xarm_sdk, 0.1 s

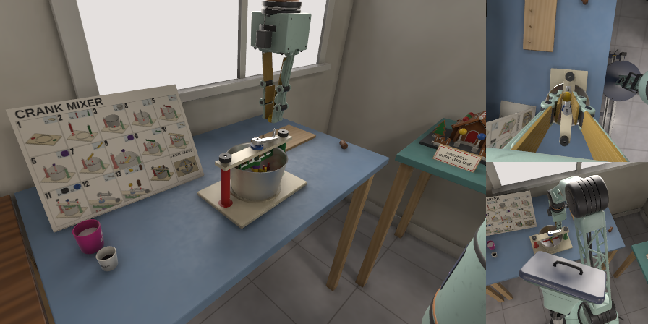R 596 233 235, 2 -2 -100, -96 -28 -1, 22. Base. Camera -10 607 488, 78 -37 -51, -41 -91 3
arm.set_servo_cartesian([596.2, 233.4, 234.6, -179.4, -1.4, -73.7])
arm.set_gripper_position(107)
base.move(0.0, 0.0, 0.0)

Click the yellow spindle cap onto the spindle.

arm.set_servo_cartesian([576.4, 276.6, 228.6, -179.8, 0.1, -70.7])
arm.set_gripper_position(60)
base.move(0.0, 0.1, 0.0)
